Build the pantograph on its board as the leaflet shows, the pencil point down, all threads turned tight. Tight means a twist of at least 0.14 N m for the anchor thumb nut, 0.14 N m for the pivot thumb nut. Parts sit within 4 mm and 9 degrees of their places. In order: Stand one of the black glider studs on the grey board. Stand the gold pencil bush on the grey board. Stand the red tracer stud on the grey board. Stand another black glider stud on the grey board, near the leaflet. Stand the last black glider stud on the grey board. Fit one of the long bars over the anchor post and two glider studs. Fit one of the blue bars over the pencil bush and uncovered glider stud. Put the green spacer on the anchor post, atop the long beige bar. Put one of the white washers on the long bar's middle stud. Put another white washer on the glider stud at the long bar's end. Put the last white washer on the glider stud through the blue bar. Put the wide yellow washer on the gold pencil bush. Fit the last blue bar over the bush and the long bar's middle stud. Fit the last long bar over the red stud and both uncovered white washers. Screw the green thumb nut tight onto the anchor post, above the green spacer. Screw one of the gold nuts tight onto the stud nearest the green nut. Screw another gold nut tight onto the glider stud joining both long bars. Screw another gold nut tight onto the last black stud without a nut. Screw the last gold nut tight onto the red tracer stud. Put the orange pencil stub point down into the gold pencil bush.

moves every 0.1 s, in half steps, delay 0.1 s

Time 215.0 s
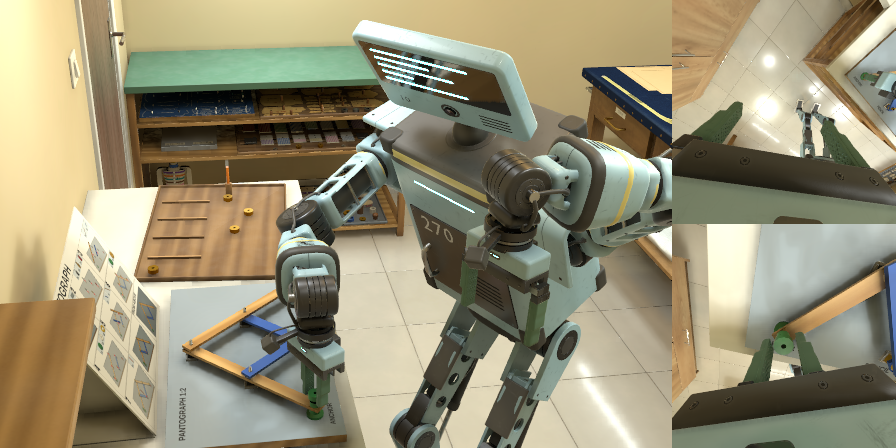C529 R489758548500600499433501574032e483714625 L553678494500600499441501580110e622641524

R500498500500388500500
R500502500500388500500
R500500500500388500500
R500500500500388500500e494486500
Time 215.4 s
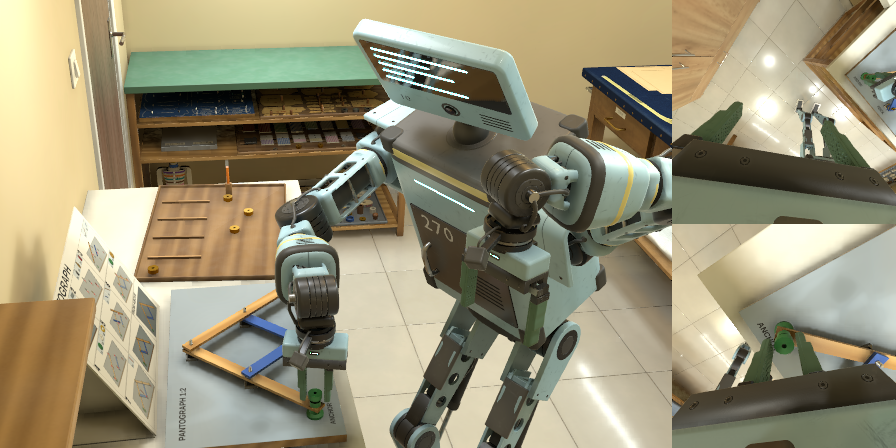C529 R489758548500600499400500499032e482711625 L553678494500600499441501580110e622641524

R500498500500388500500
R500500500500388500500
R500500500500388500500
R498500499500388500500
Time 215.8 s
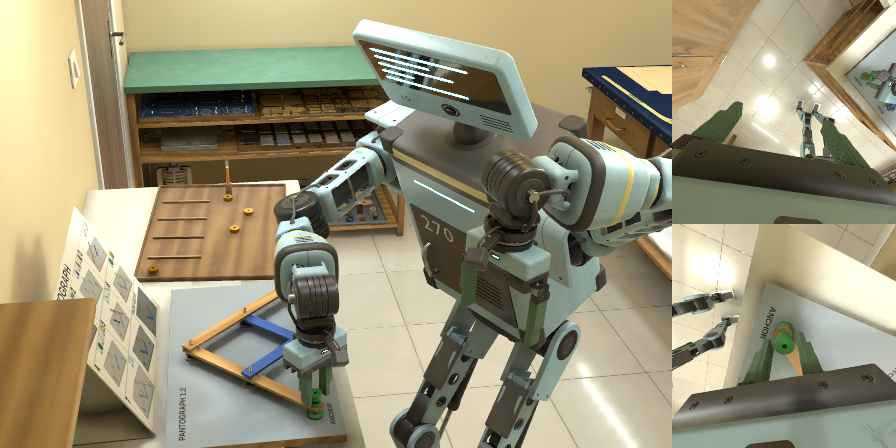C529 R489758548500600499434500425032e481709625 L553678494500600499441501580110e622641524

R500500500500388500500e496486501
R500500500500388500500
R500498500500388500500
R500500500500388500500
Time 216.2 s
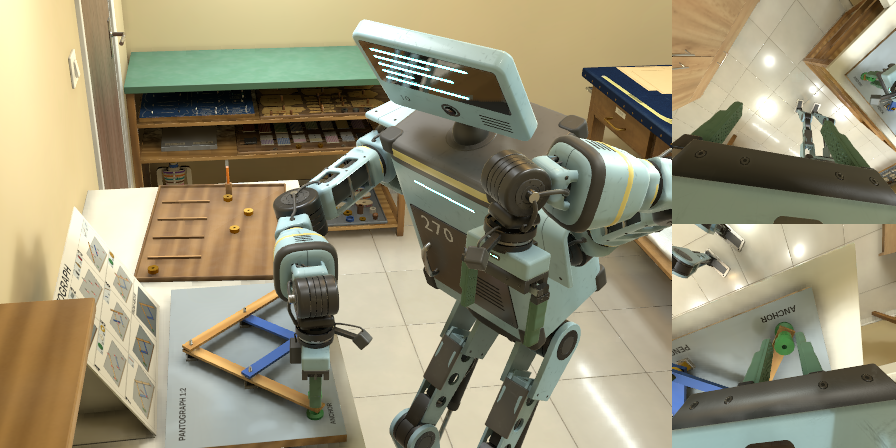C529 R489758548500600499502499400032e480706625 L553678494500600499441501580110e622641524

R500500500500396500500
R500500500500434500500
R500500500498476499500
hold
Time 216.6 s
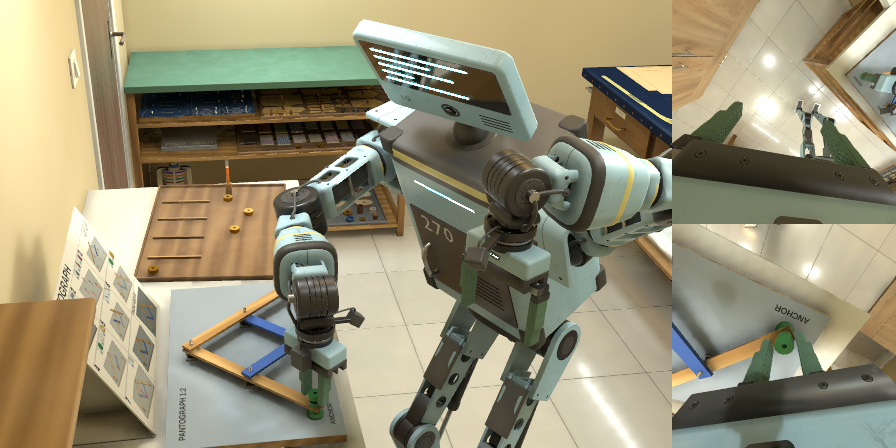C529 R489758548500600500573500432032e480706625 L553678494500600499441501580110e622641524

R500500500500500500500
hold
R501500498500500500482
R500500500
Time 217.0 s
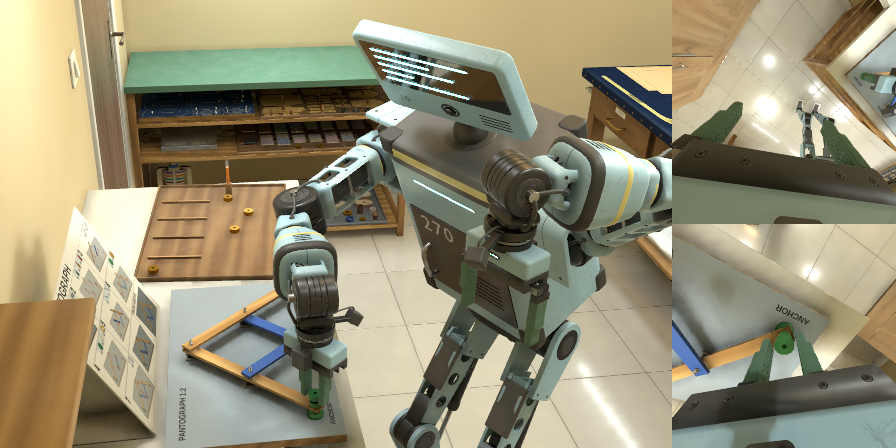C529 R489758548500600499575499433032e480706626 L553678494500600499441501580110e622641524

hold
hold
R500500500500508500500
R500500500500544500500e501496498
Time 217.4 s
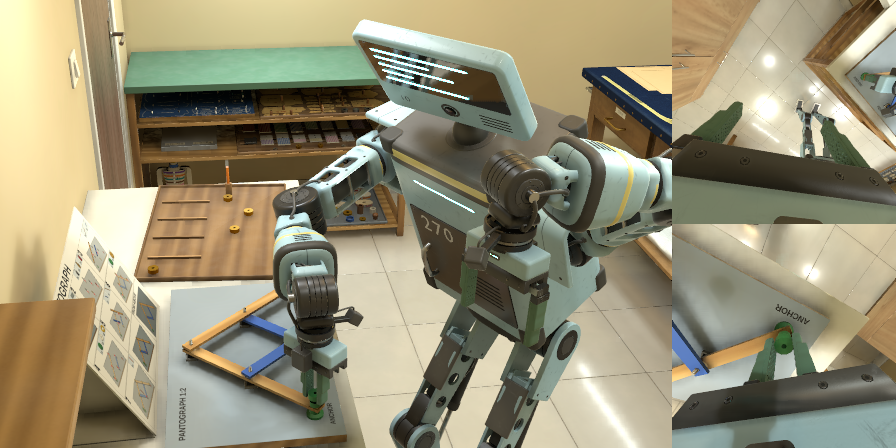C529 R489758548500600499575499433023e480706626 L553678494500600499441501580110e622641524

R500500500500584500500
R500500500500602500500
R500500500501604498500
R500500500501606498500
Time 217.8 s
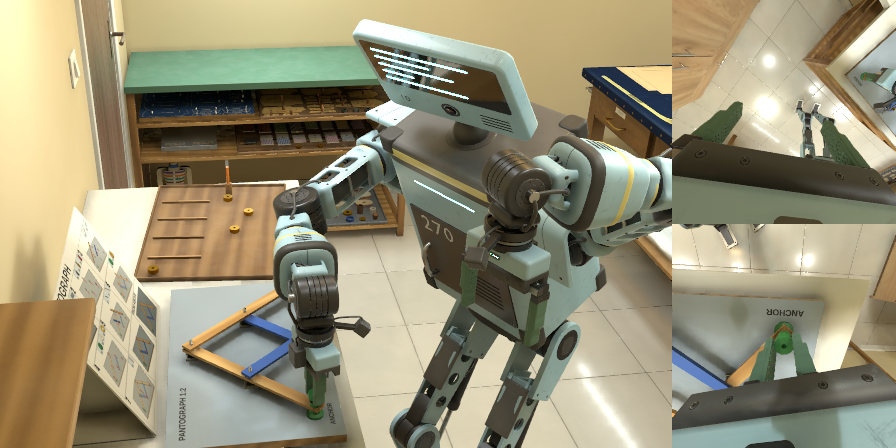C529 R489758548500600499532499405023e480706626 L553678494500600499441501580110e622641524

R500500500500606500500e500502500
R500500500500604500500
R500500500500604500500
R500500500500606500500
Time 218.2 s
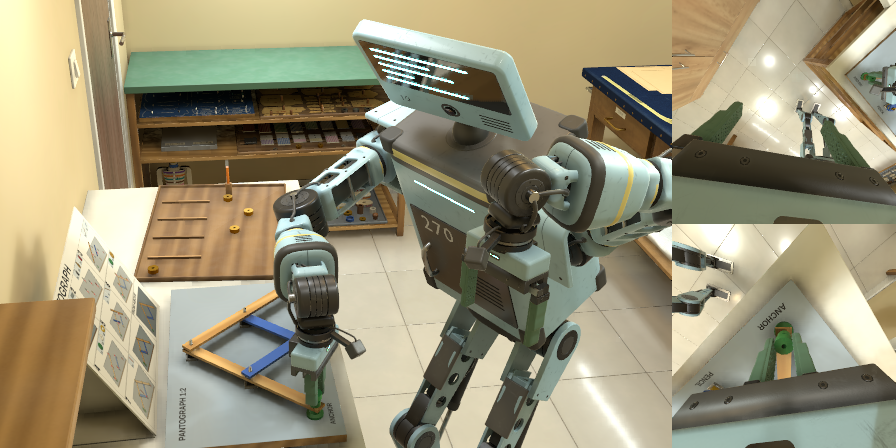C529 R489758548500600499464499407023e480708625 L553678494500600499441501580110e622641524

R500500500500606500500
R500500500500604500500e502504499
R500500500501606498500
R500500500500606500500
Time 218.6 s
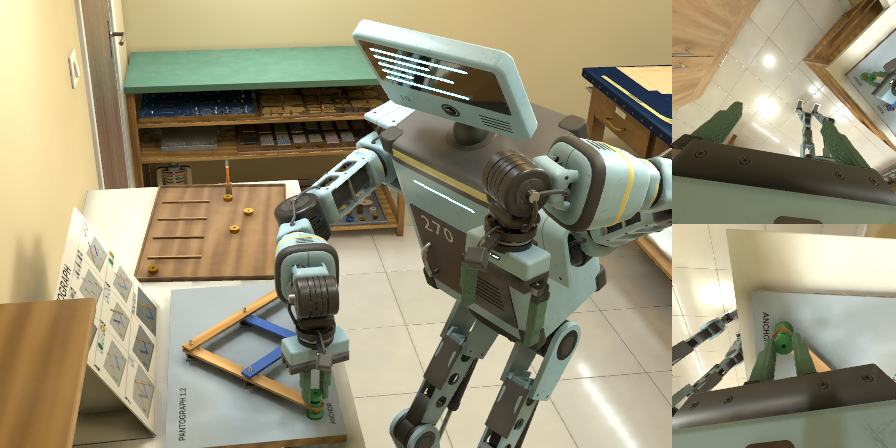C529 R489758548500600499405500469023e481710625 L553678494500600499441501580110e622641524

R500502500500606500500
R502502501501604498500
R502502501500604500500e502506501
R502502501500606500500
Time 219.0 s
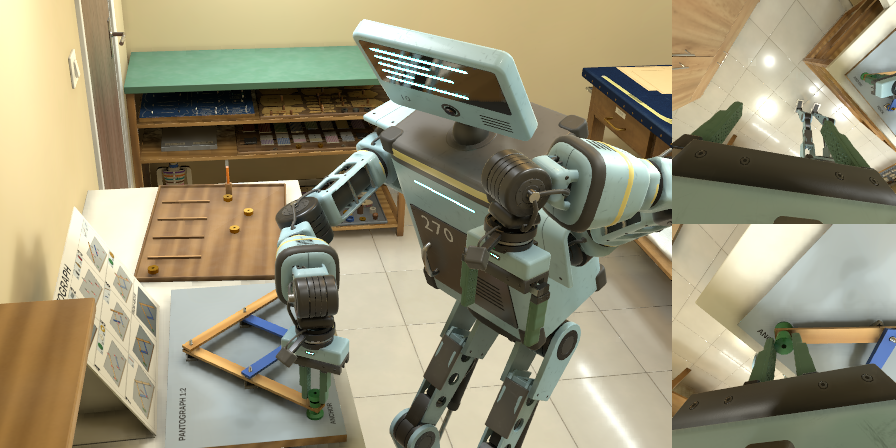C529 R489758548500600500411500545023e482712625 L553678494500600499441501580110e622641524

R500502500501606498500
R500502500500606500500
R500502500500606500500
R502502501500606500500e504512501
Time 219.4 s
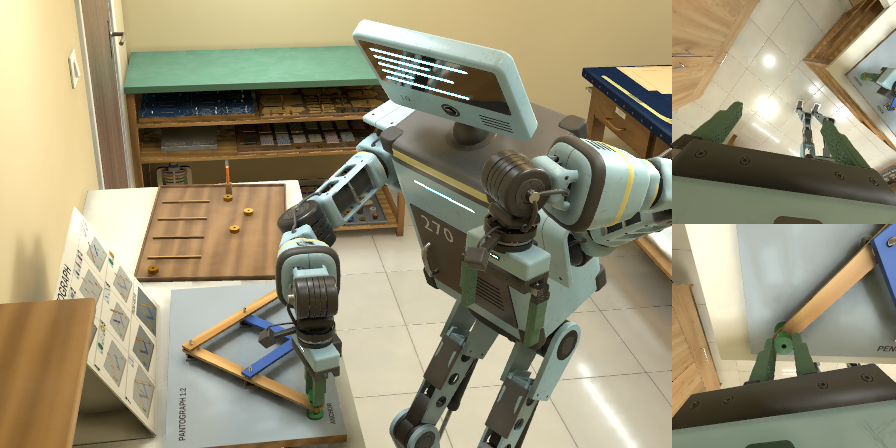C529 R489758548500600500470500595023e483714625 L553678494500600499441501580110e622641524

R502502501500604500500
R502502501500604500500
R502502501500606500500
R502502501500606500500e508512500
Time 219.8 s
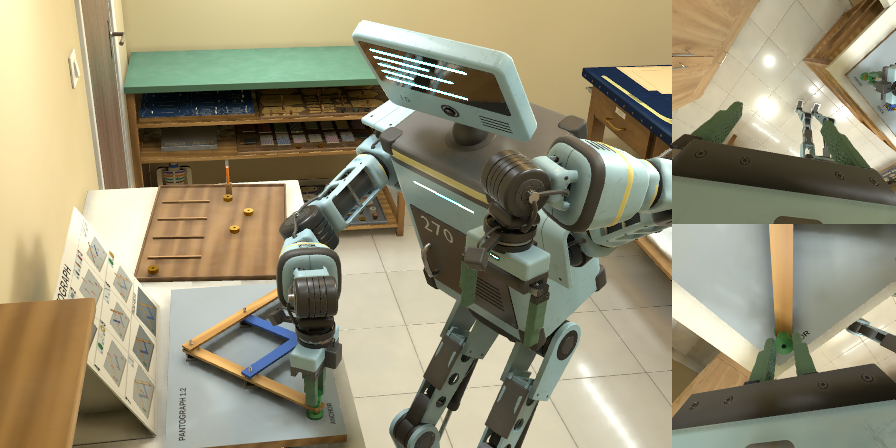C529 R489758548500600500537500593023e485717625 L553678494501600499441501580110e622641524

R502502501500598500500
R502502501500560500500
R502502501500522500500
hold
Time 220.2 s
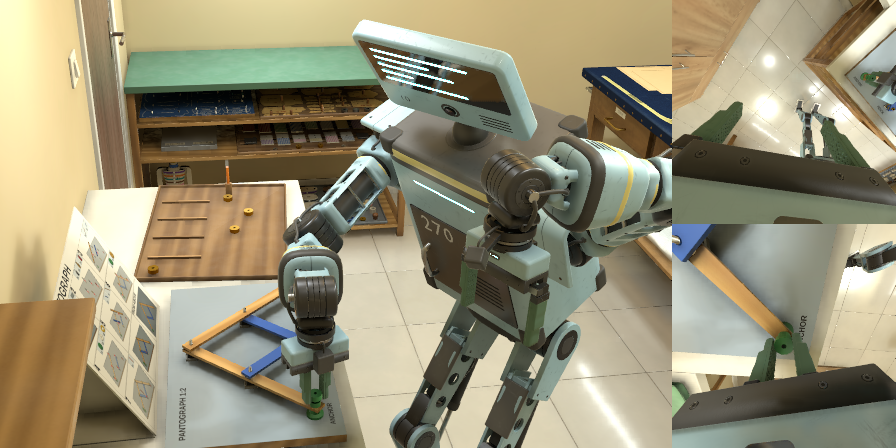C529 R489758548500600499591500542023e487719624 L553678494500600499441501580110e622641524

hold
R502502501500498500510
hold
hold
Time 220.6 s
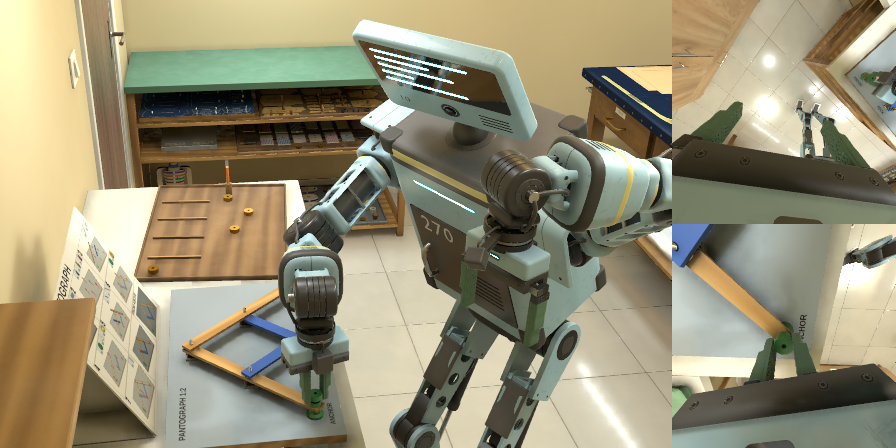C529 R489758548500600499592500540025e487719624 L553678494500600499441501580110e622641524

hold
R498500499500492500500
R498500499500454500500
R500500500500412500500
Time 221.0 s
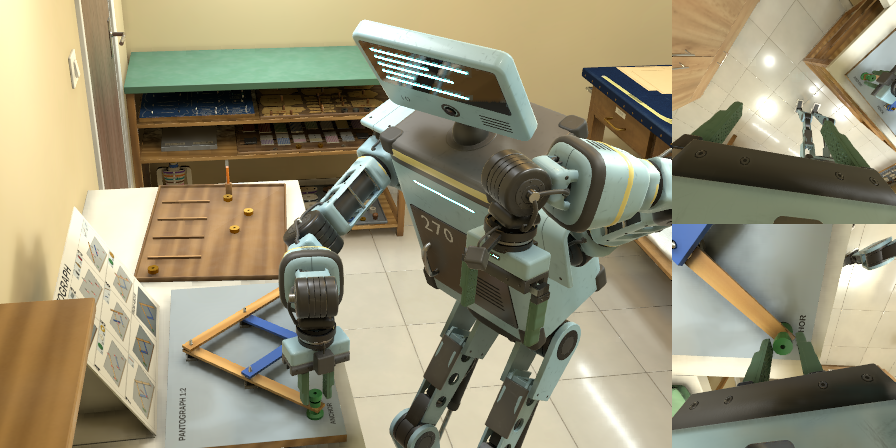C529 R489759548500600499590500543033e487719624 L553678494500600499441501580110e622641524

R500498500500390500500
R499500502500388500500e487482503
R500500500500388500500
R500500500500388500500
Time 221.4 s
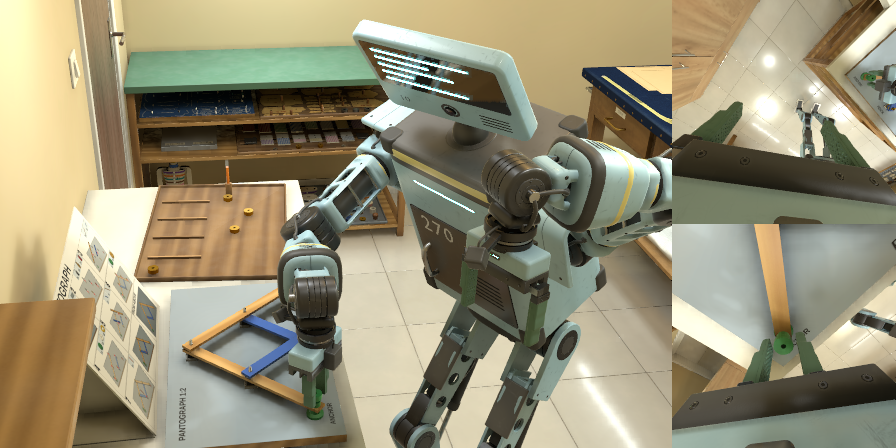C529 R489759548500600500538500592033e485717625 L553678494500600499441501580110e622641524

R500500500501386498500
R500498500501386498500
R498500499500388500500e491482502
R500502500500388500500
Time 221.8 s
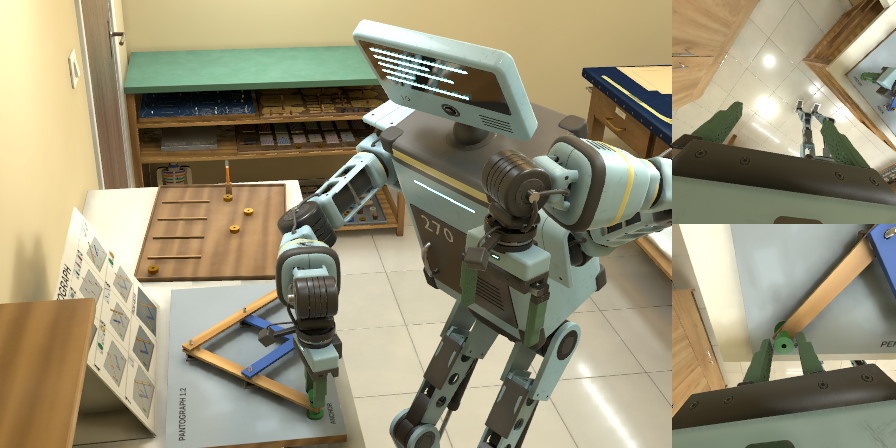C529 R489758548501600500465501594033e483714625 L553678494500600499441501580110e622641524

R500500500500388500500
R500500500500386500500
R500498500500386500500
R500498500500388500500
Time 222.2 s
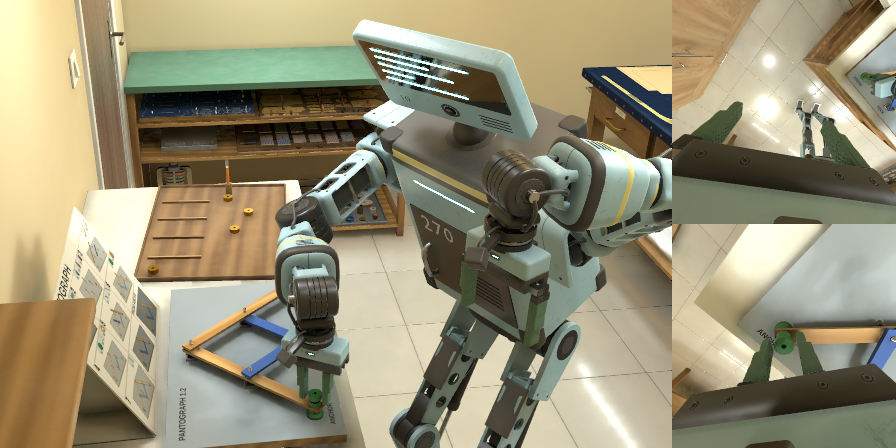C529 R489759548500600500404500527033e482711625 L553678494500600499441501580110e622641524

R500500500500388500500e494486500
R500500500500386500500
R500500500500388500500
R500500500500388500500
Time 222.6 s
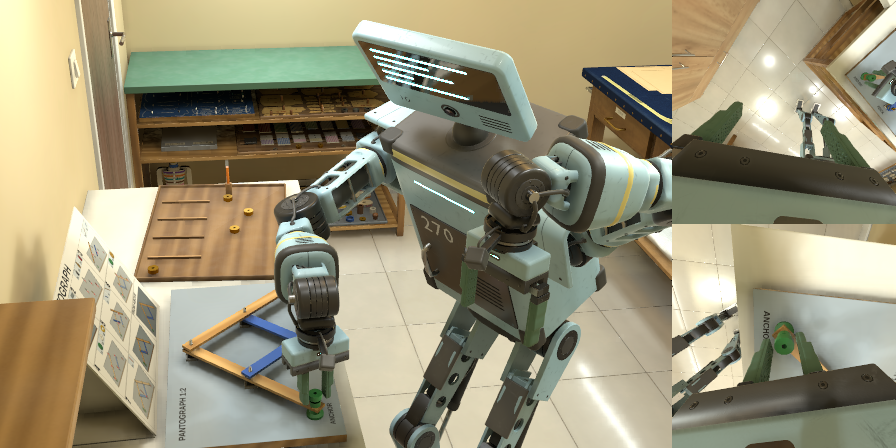C529 R489759548500600500411500455033e481709625 L553678494500600499441501580110e622641524

R500500500500388500500
R500500500500388500500e498486501
R500500500500386500500
R498500499500386500500
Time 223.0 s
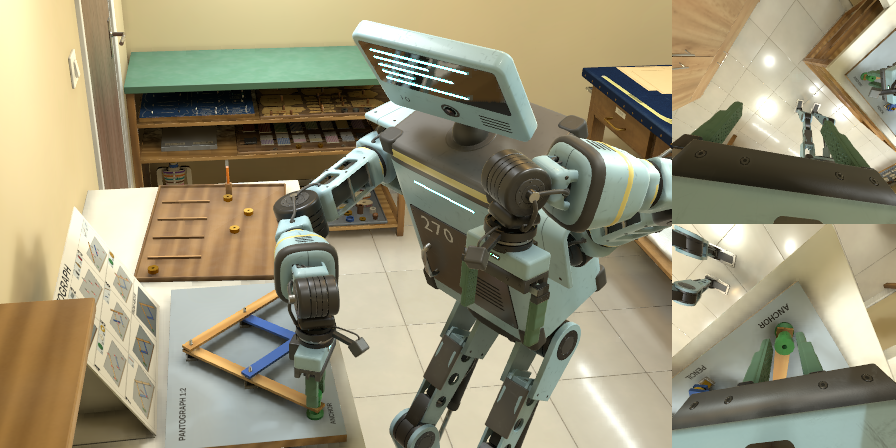C529 R489759548500600500485500401033e480707625 L553678494500600499441501580110e622641524

R500502500500388500500
R500498500500388500500
R500500500500388500500
R500500500500394500500e496490501
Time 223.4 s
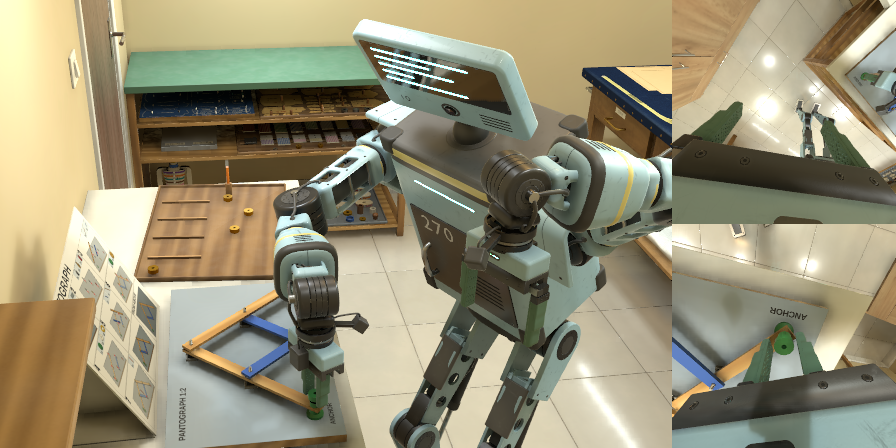C529 R489759548500600499564499423033e480706625 L553678494500600499441501580110e622641524

R500500500500434500500
R500500500500476500500
hold
hold
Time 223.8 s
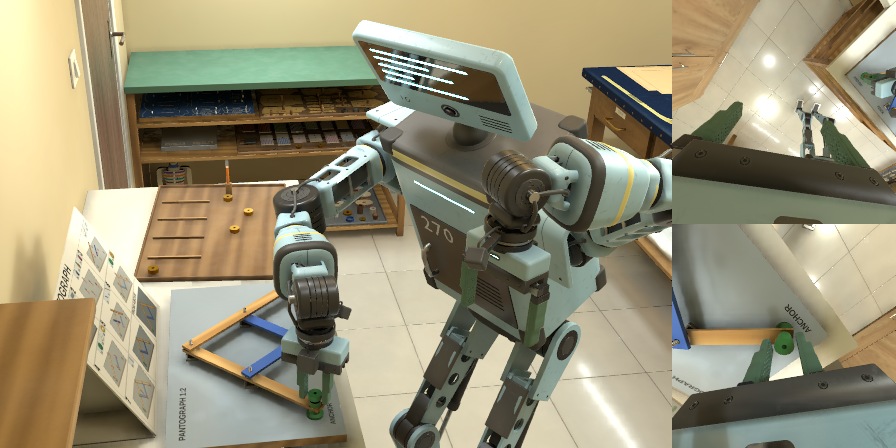C529 R489759548500600499593500464033e480705625 L553678494500600499441501580110e622641524

R500500500500502500482
hold
hold
hold
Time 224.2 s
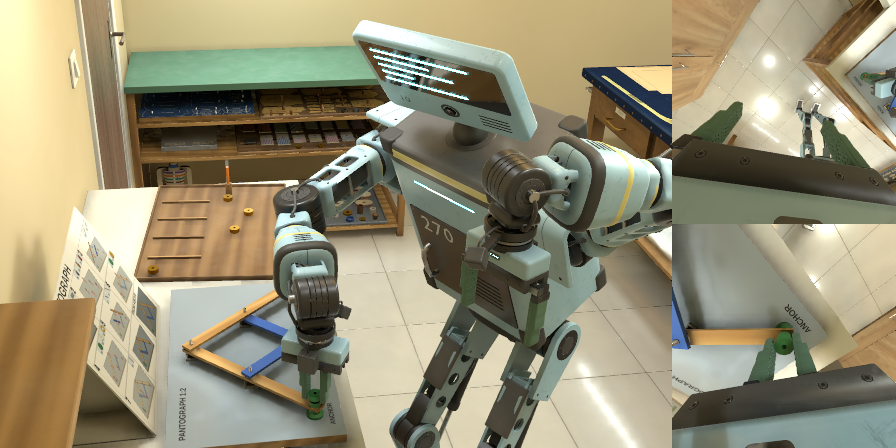C529 R489759548500600499593500464024e480705625 L553678494500600499441501580110e622641524

R500500500500506500500
R500500500500546500500
R500500500500588500500
R500500500500606500500
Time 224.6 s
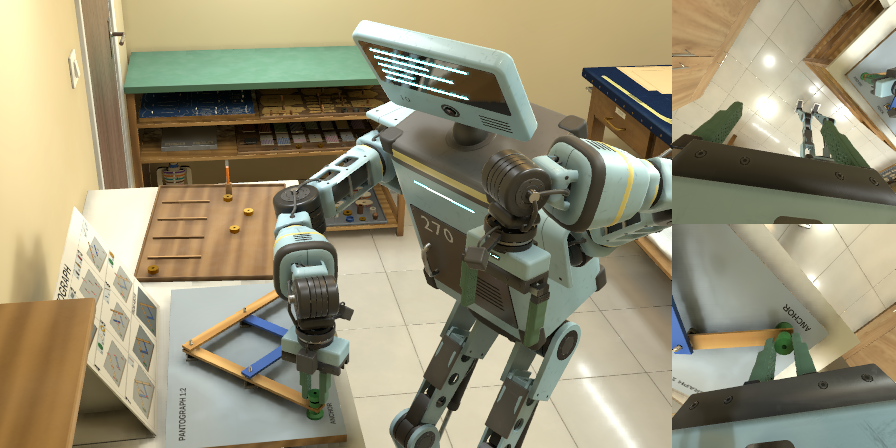C529 R489759548500600499587500451023e480705625 L553678494500600499441501580110e622641524

R500500500500610500500e502502501
R500500500500612500500
R500500500500610500500
R500500500500610500500
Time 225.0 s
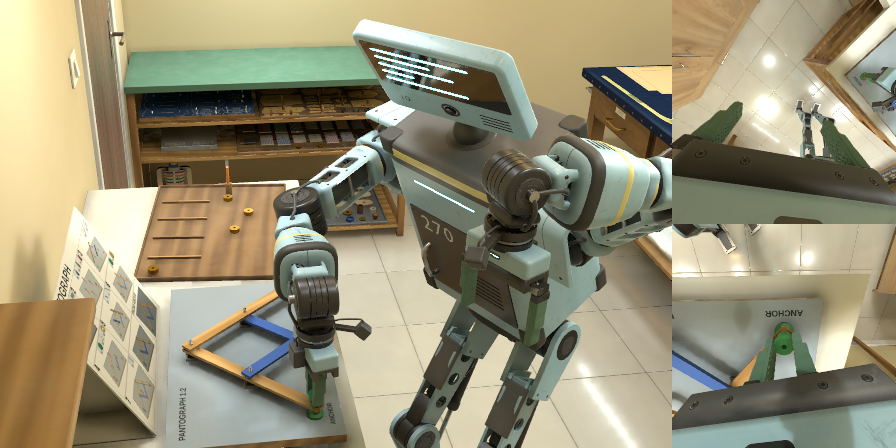C529 R489759548500600499535499406023e480706625 L553678494500600499441501580110e622641524

R500500500500610500500e500504500
R500500500500612500500
R500500500500612500500
R499500502500610500500
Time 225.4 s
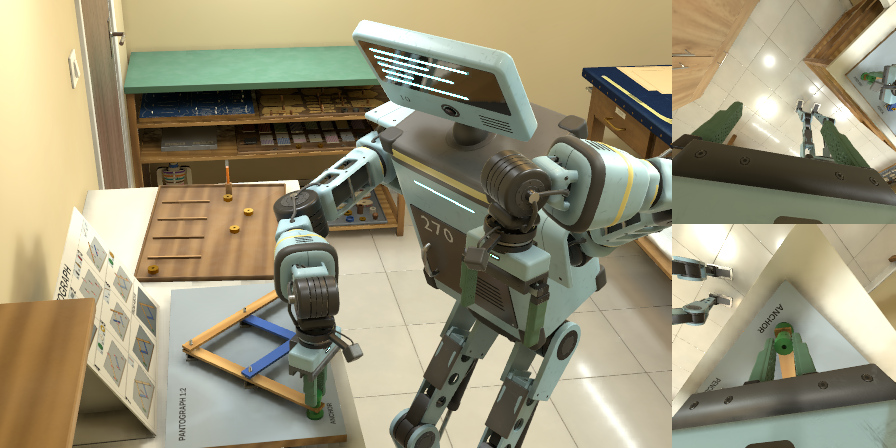C529 R489759548500600499445500416023e481708625 L553678494501600499441501580110e622641524

R499500502500610500500
R499500502500612500500e502504501
R499500502500612500500
R499500502500610500500
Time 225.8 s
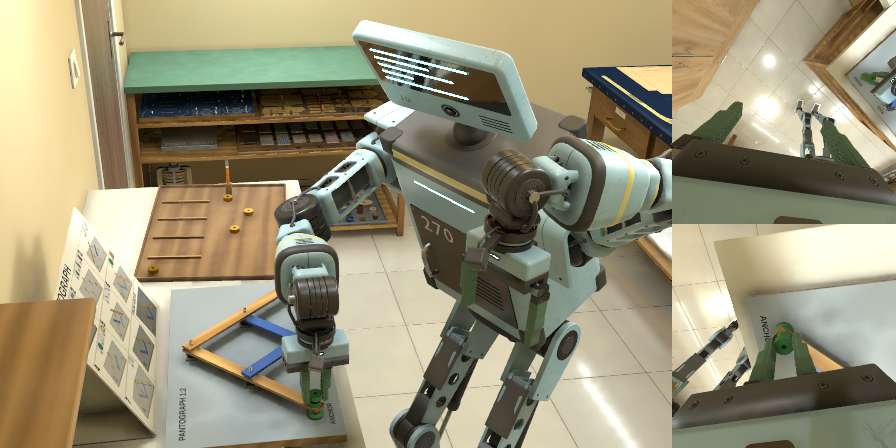C529 R489759548500600499403500474023e481710625 L553678494500600499441501580110e622641524

R501502502500610500500
R501502502500610500500
R501502502500610500500e502508499
R501502502500612500500
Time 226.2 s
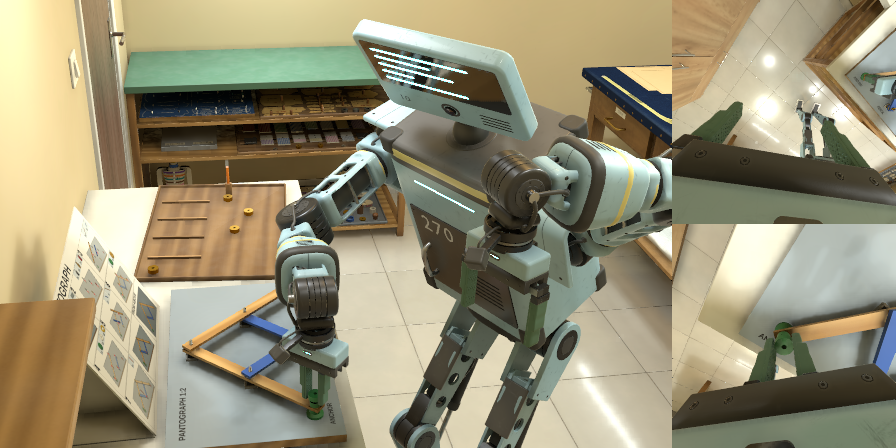C529 R489759548500600499422501562023e482713625 L553678494500600499441501580110e622641524

R501502502501612498500
R502502501501610498500
R502502501502610501500
R502502501500610500500e506510500
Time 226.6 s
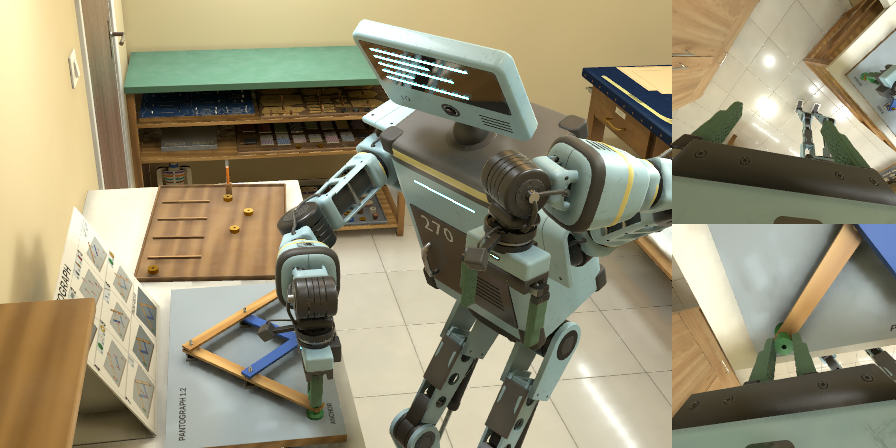C529 R489759548501600499483501599023e484715625 L553678494500600499441501580110e622641524

R502502501500610500500
R502502501501610498500
R502502501500604500500
R502502501500566500500
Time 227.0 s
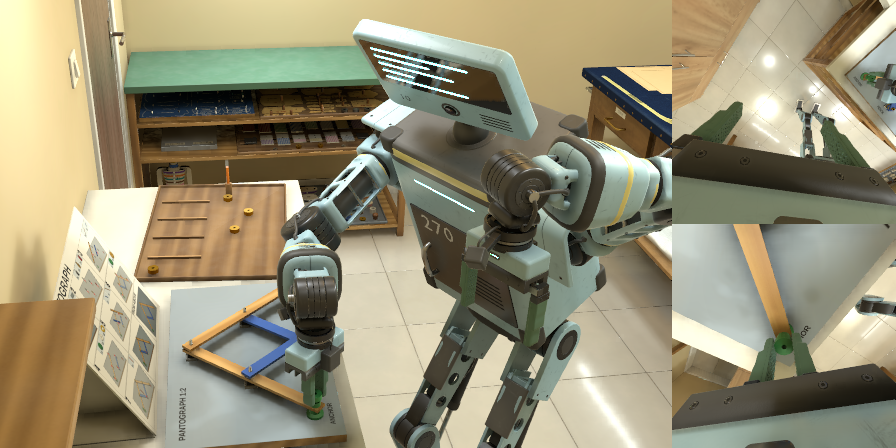C529 R489759548501600499569500573023e486718625 L553678494500600499441501580110e622641524

hold
hold
hold
R502502501500500500510
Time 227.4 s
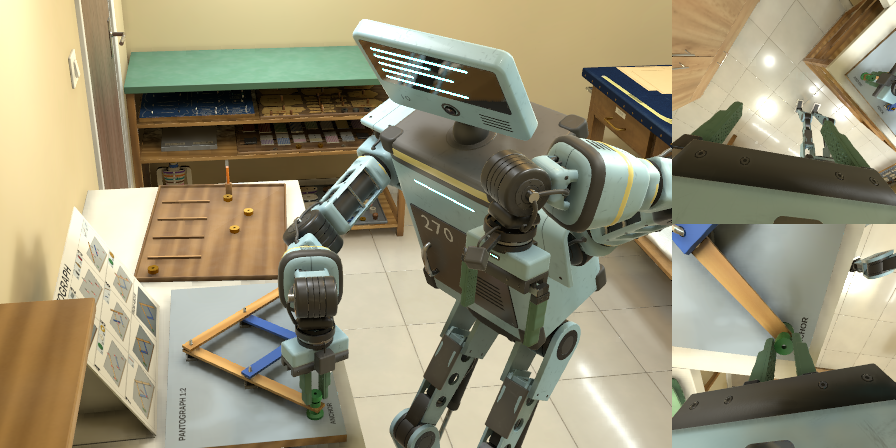C529 R489759548500600499587500550023e486719625 L553678494500600499441501580110e622641524

hold
hold
hold
R498500499500476500500
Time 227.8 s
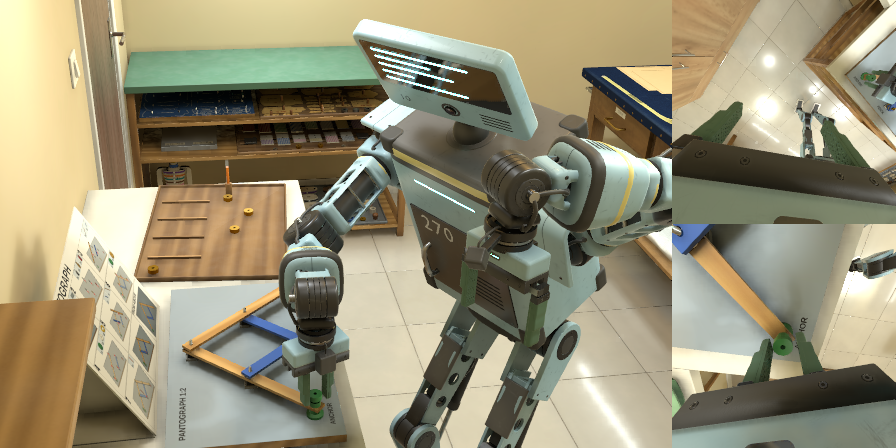C529 R489759548500600499587500550033e487720625 L553678494500600499441501580110e622641524

R498500499500434500500e489484501
R500498500500406500500
R500498500500398500500
R502500501501396498500
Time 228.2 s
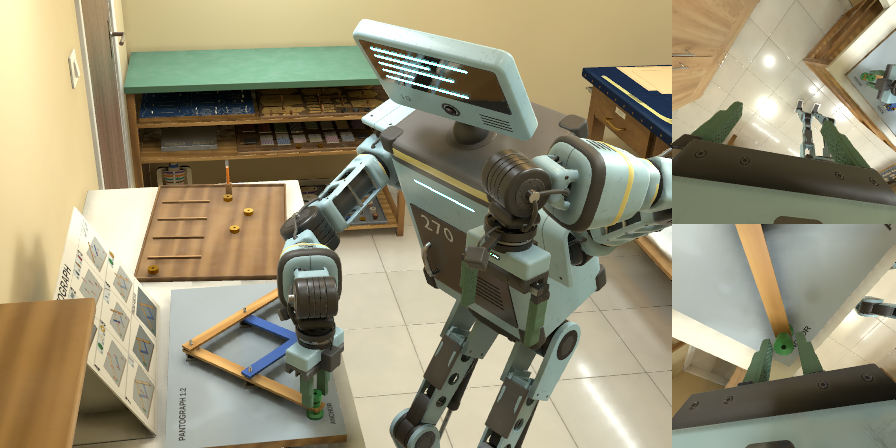C529 R489759548500600499551501586033e485717625 L553678494500600499441501580110e623641524

R500500500500394500500
R500500500500394500500
R500500500500396500500e492482500
R498498499500396500500
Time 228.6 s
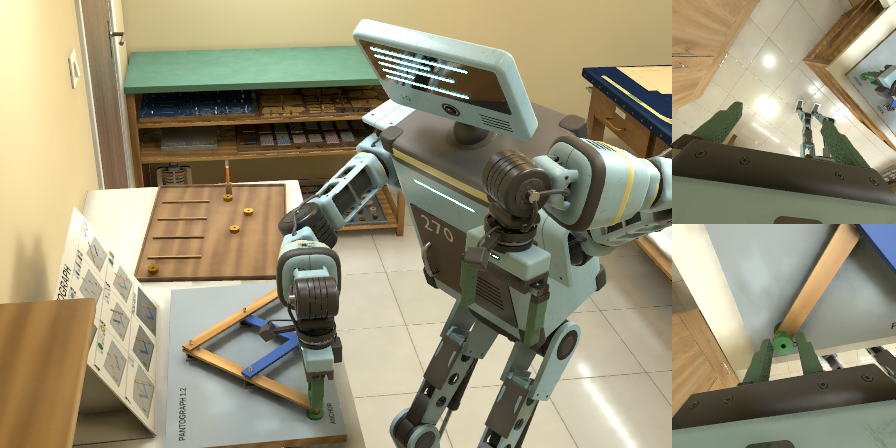C529 R489759548500600499485501599033e484715625 L553678494500600499441501580110e622641524

R498498499500396500500
R500500500500396500500
R500500500500396500500
R502500501500394500500
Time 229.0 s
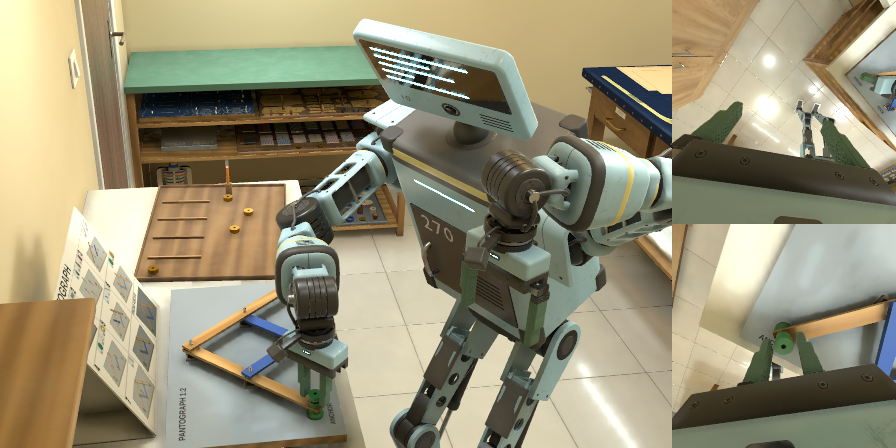C529 R489759548500600499414500551033e482712625 L553678494500600499441501580110e622641524

R500500500500394500500e494486500
R500500500500396500500
R498498499500396500500
R500500500500396500500
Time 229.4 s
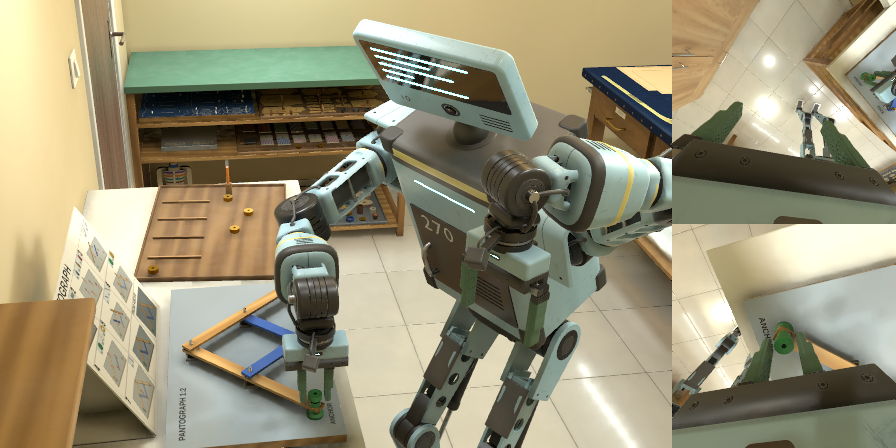C529 R489759548500600499403500475033e481710625 L553678494500600499441501580110e622641524

R500500500500396500500
R500500500500394500500
R500500500500394500500e496486501
R500500500500420500500
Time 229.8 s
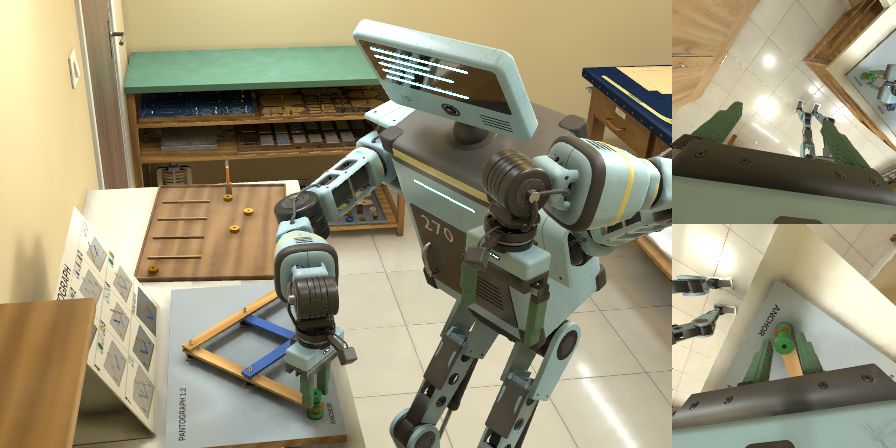C529 R489759548500600499449500414033e481709625 L553678494500600499441501580110e622641524

R500498500500460500500
hold
hold
hold
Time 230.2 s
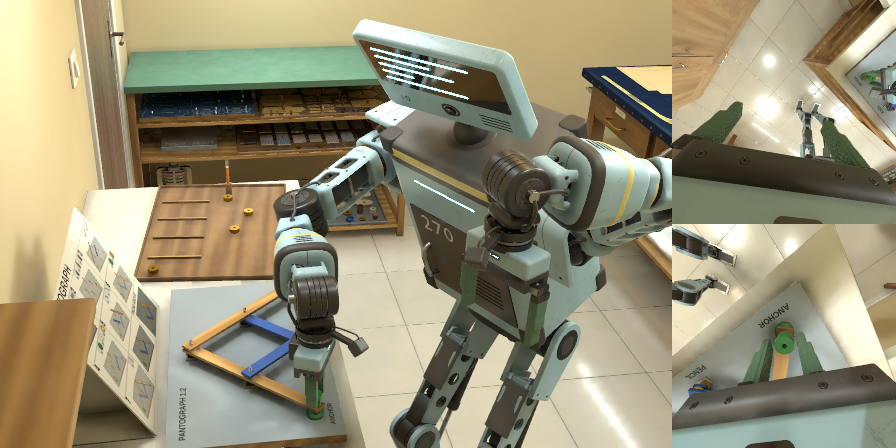C529 R489759548500600500475500403033e480707625 L553678494500600499441501580110e622641524

R500500500500502500482
hold
hold
hold
R500500500500524500500
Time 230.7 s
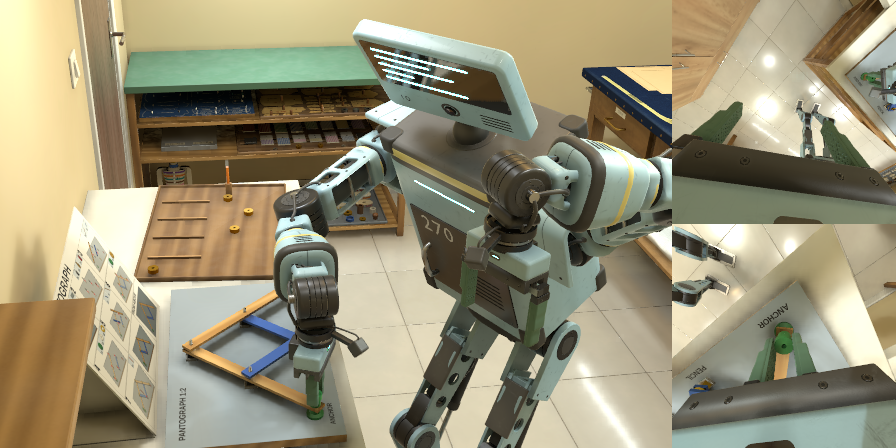C529 R489759548500600499474500403023e480707625 L553678494500600499441501580110e622641524

R500502500500566500500
R500502500500594500490
R500502500500604500500
R500502500500606500500e500504500
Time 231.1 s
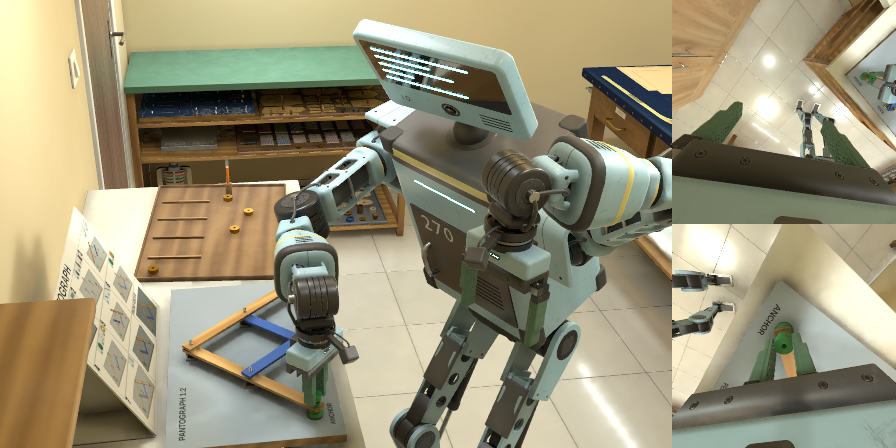C529 R489759548500600499437500422023e481708625 L553678494500600499441501580110e622641524

R500502500500606500500
R500502500500604500500
R500502500500606500500
R500502500500606500500
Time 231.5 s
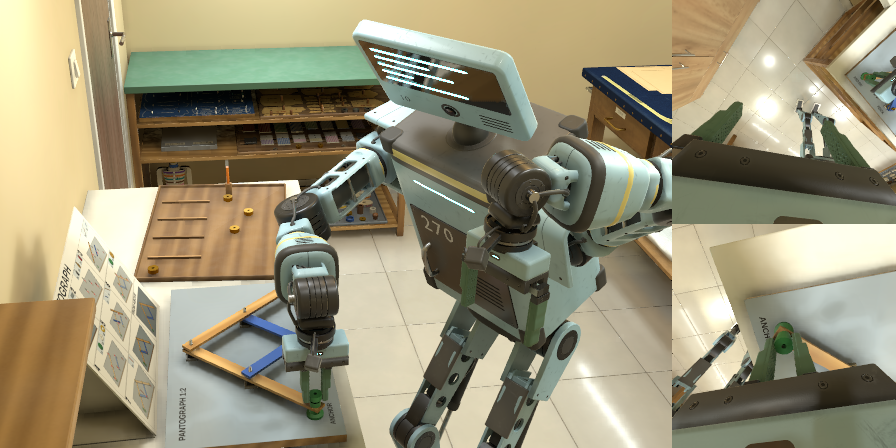C529 R489759548500600499401500490023e481710625 L553678494500600499441501580110e622641524

R502502501500606500500e502508501
R502502501500606500500
R502502501501606498500
R502502501500606500500
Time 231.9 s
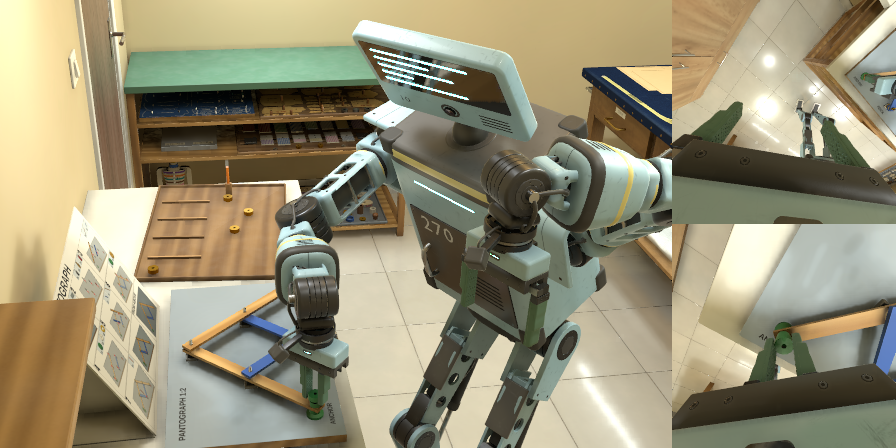C529 R489759548500600499417500556023e482712625 L553678494500600499441501580110e622641524

R502502501500606500500
R502502501501606498500e504508499
R502502501500606500500
R502502501500582500500
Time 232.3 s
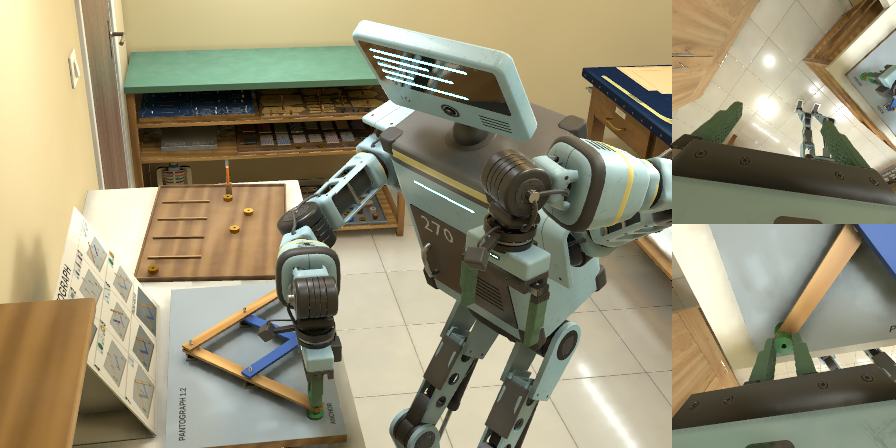C529 R489759548501600499492501600023e483715625 L553678494500600499441501580110e622641524

R502502501500542500500
hold
R498502501
hold
